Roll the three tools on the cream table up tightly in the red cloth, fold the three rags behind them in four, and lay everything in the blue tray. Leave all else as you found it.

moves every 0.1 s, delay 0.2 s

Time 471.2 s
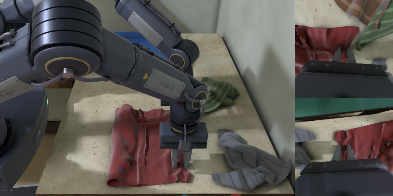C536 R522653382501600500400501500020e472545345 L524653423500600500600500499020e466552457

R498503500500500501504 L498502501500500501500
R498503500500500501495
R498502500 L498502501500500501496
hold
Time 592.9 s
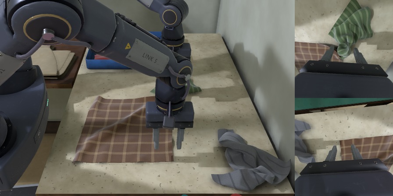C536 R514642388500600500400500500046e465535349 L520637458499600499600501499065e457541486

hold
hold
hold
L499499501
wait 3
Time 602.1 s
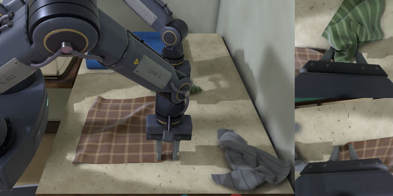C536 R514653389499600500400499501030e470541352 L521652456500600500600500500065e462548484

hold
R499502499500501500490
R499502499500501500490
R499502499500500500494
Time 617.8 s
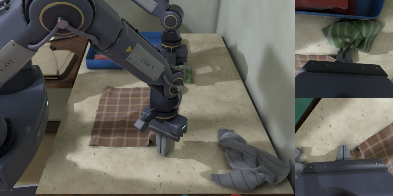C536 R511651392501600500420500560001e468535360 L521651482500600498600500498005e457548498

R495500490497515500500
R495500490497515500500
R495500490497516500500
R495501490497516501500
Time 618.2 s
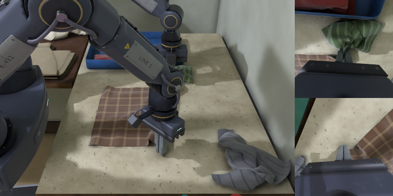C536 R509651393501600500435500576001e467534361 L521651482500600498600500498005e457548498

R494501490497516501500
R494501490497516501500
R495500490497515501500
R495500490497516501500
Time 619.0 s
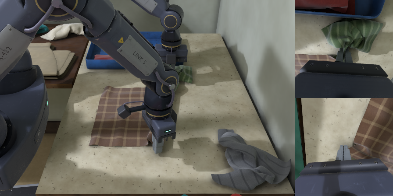C536 R507651393500600500468500595001e465532365 L521651481500600497600500498005e457548498

R496501482
R496501482
R496501481
R496501480
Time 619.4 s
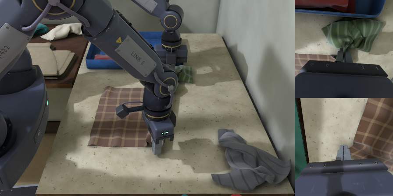C536 R507651392500600501470499595001e464531364 L521651481500600497600500498005e457548498

R496501479
R496501479
R496501478
R495502478
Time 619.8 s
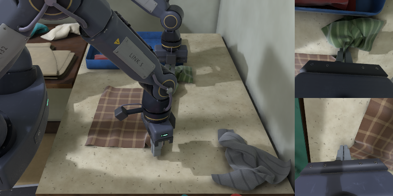C536 R506650390501600501469499595001e464531362 L521651480500600496600500498005e457548498

R495502477
R495501476
R495501475
R495502475
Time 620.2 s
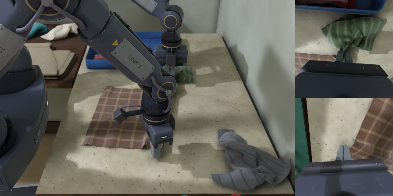C536 R506650388501600502469498595001e463530361 L521650479500600495600500497005e457548498

R495502474
R495502474
R494502474
R494502473
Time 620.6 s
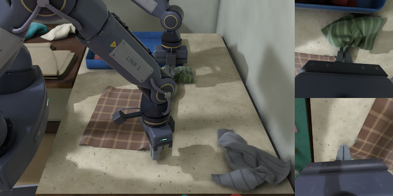C536 R506650386501600503469498595001e463530359 L521650479500600495600500497005e457548498

R495502472
R499499501500500500500 L499499500500500500500
hold
hold
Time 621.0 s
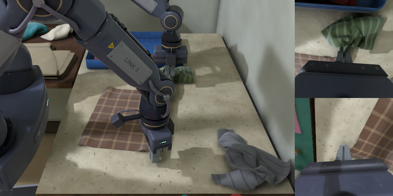C536 R505650384501600503468497595003e462530358 L521650478500600494600500497005e457548498

hold
hold
hold
hold
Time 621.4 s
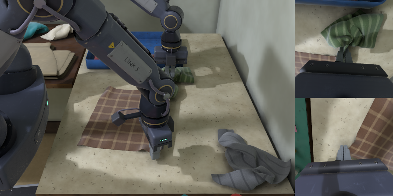C536 R505650387501600504467496594001e462530359 L520650476499600493600500497005e457549498

L500499507503493500500
L500499506503487500500
L500499506503484500500
L500498506503483500500
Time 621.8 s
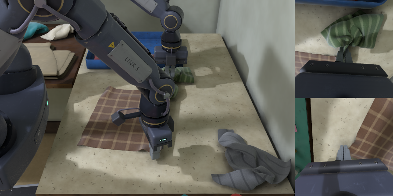C536 R505650387501600504467497594001e462530359 L521650476500600493600501502005e457548498

L500498506503482500500
L500498506503482500500
L500499507503482500500
L500498506503483500500
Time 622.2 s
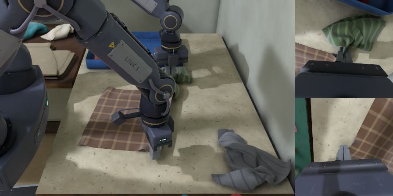C536 R505650386501600504468497595001e462530359 L520650476500600494597501524005e457546495

L499498506503482500500
L500498507503482500500
L500498507503482500500
L500498507502482500500
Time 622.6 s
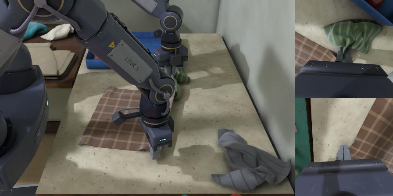C536 R505650387501600504467497595001e462530359 L520650476501600496588501548005e458545493

L500498507503482500500
L500498507503481500500
L500498507503481500500
L500498507503482500500
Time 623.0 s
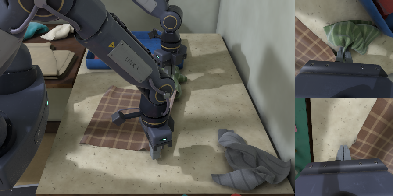C536 R505650387501600504467496594001e462530359 L520649475501600497574502567005e458544490

L501498507503482499500
L501498508503481499500
L500498508503481500500
L500498508503481500500
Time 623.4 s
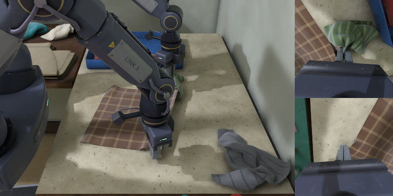C536 R506650387502600504467496594001e462530359 L520649475501600498560501580006e458542488

R498501492 L500499508503481500500
L500499509504481500500
L500498508504481500500
L500498508503481500500
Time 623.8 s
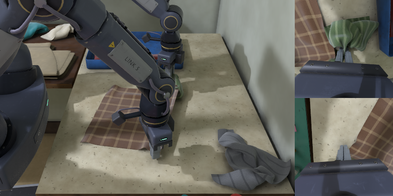C536 R506650387502600504467496594001e463530359 L520649475501600499540501592007e458542485

L501498509503486500500
hold
hold
hold
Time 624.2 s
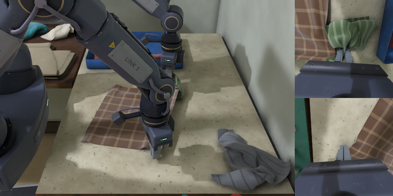C536 R506650387502600505467496594001e463530359 L520648474500600500523500597007e459541482

R497501491497502495500 L500499510
R497501490497503489500
R496500490497503486500
R497501490496504485500
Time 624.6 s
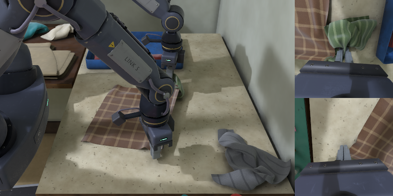C536 R506650387507600504467498595001e461528361 L520648474500600500523500597007e459541482

R497501490496504485500
R496501491496504485500
R495500490497504486500
R496499490497504487500
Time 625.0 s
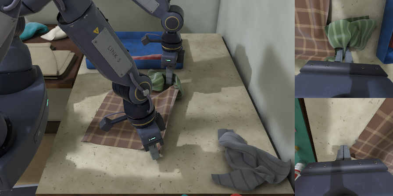C536 R506650387528596502470507595001e455523376 L520648474500600500523500597007e459541482

R497499489497503491500
hold
hold
hold
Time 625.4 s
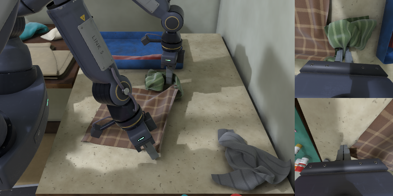C536 R506649387544590500473513595001e450524393 L520648474500600500523500597007e459541482

hold
L500499511503498499500
R497501491497502503500 L500499510503504499500
R497502493497500505500 L500500510503511499500
R498502494497498506500 L501500510503515500500
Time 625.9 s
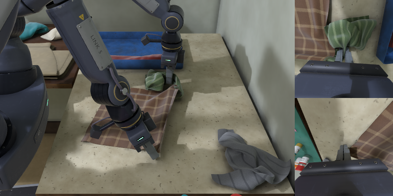C536 R506649387544590500473513595001e450524392 L520648474500600500524500597007e458541483

R499502494496497506500 L501499509502516500500
R499501495496497506500 L501499507502516500500
R499501496497497505500 L500500507502516499500
R499501497497497505500 L500500506502517500500
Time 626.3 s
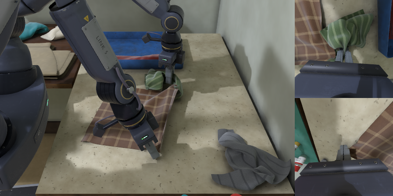C536 R506650387537593500466514593001e453524384 L520648475500600500546500589006e458542485

R499501497497497506500 L500499506502517500500
R500501498497497506500 L500499505502518500500
R501501498497496505500 L500500504502518500500
R500501500497496505500 L499500504502518500500
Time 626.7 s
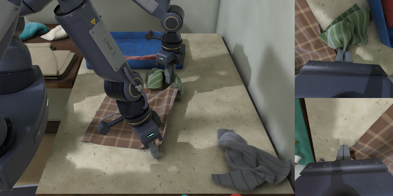C536 R507650388531595499459514590001e456524376 L521648475500600501566499575005e458543487

R500501500497496505500 L499500502501518500500
R500500500498495505500 L499500502501518500500
R500501500499494505500 L500501502501518500500
R501500500499495505500 L500501501501517500500
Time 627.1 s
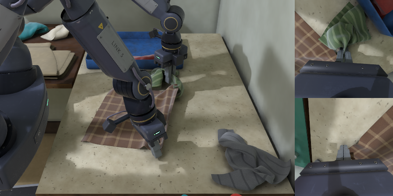C536 R507651389524597498453514587001e459526372 L521649475500600502583499556005e458544489

R501501501499495505500 L499502501500517500500
R501500501499494505500 L499502501500518500500
R501500501499494505500 L499502500500518500500
R501500501500495505500 L499501500501518501500
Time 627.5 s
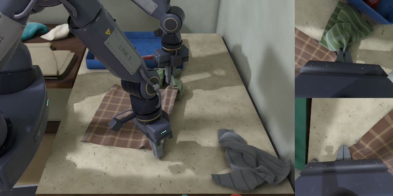C536 R508651390517598498445511583001e462528366 L521649476501600502594499534004e458545491

R501500502500495505500 L499502500501518501500
R501500501499494505500 L499502499500518500500
R501500502499494505500 L499502499500518500500
R501501502499494504500 L499501500500517500500
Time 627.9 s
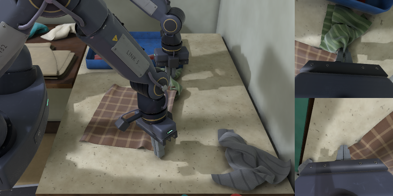C536 R509651390511599499438507578001e464531363 L521650476500600502600500509004e459546492

R501501501500495504500 L499502500500517500500
R501499501500497503500 L499501499500511500500
L499500499
hold
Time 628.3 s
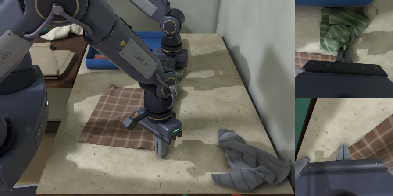C536 R510652391504600499432504573001e466534361 L521651476501600502599500485004e459547494

R499500500
hold
hold
R500498505501498499529 L498499495499502500536
R501496509501496498500 L497498491498503501500
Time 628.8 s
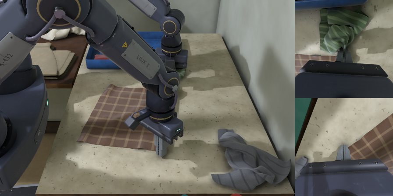C536 R510652391504600498431504573001e467534361 L521651476501600502599500484004e459548494

R501495507 L498496492498503501500
R500494502 L499492496
R499491499500498500500 L499487499
R498488499500497500500 L499483499
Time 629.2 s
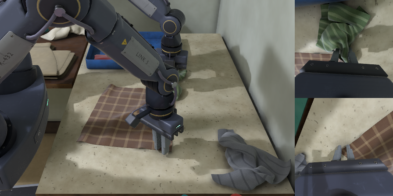C536 R511650393505600499429504570029e466533362 L520650473500600500598500481040e459547494

R498487498500497500500 L499482500
R498487499500497500500 L499481500
R498487498500496500500 L499481500
R498487499500496500500e495496491 L499481499
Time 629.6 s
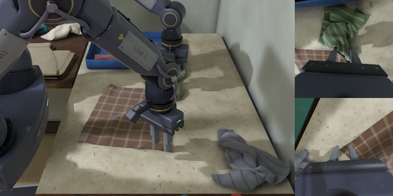C536 R510646393505600499426504567030e464531360 L520643473500600500598500481040e456544494

R498487498500496500500 L499482500
R498487498500497500500 L499483500
L499488500
R498497500
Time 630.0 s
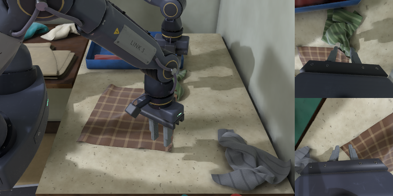C536 R510640392505600500422504563030e461528357 L520635473500600500598500481040e454540494

hold
hold
R496499501500499500516 L495499500500500500506
R492498502500497500500 L491498500
R485497504500495500500 L484497499
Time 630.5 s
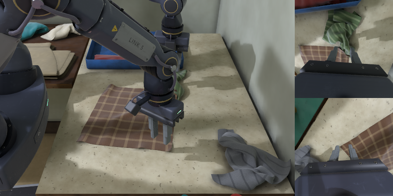C536 R509640393505600500422504563030e461528357 L520635473500600500598500481040e453540494

R478496505500493501500 L478496499
R472496507500491502500 L472496499
R469495508500490502500 L469495499
R467495508499490502500 L467495498
